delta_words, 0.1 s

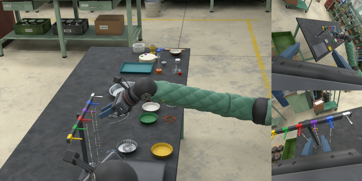R -169 762 1215, -82 56 14, 17 0 98, 29. L -133 580 659, -34 54 77, 71 -39 59, 110. Camera 1050, -3 48 88, 100 5 0

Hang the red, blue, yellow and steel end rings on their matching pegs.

R left 10 away 2 tipaway 0 L right 0 tipaway 0
